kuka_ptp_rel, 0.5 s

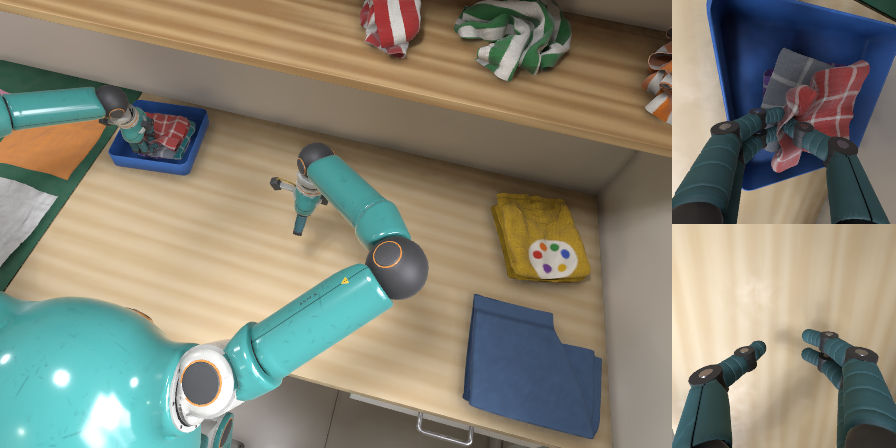R joints 143 81 -118 106 117 -66 40, 507 -242 915, 3 14 -99, 100 5 4, 39, tips 0 -29 146, 12 28 147, -12 27 146. L joints 123 61 -106 80 93 -57 -128, 679 238 844, 34 3 -94, 94 9 34, 0, tips 0 6 142, 12 -7 144, -12 -7 144. Torso joints 380. Base. Camera -62 -414 1842, 53 8 -84, 24 -97 6

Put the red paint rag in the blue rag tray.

R: GRIP(39.2)
L: PTP_REL {A1 0.12, A2 0.20, A3 0.10, A4 0.03, A5 0.11, A6 -0.19, A7 -0.21}
L: GRIP(0.8)
L: SET_thumb({thumb_x 0.0, thumb_y 25.8, thumb_z 14.9})
L: SET_index({index_x 0.0, index_y -21.8, index_z 10.4})
L: SET_middle({middle_x 0.0, middle_y -22.6, middle_z 10.2})
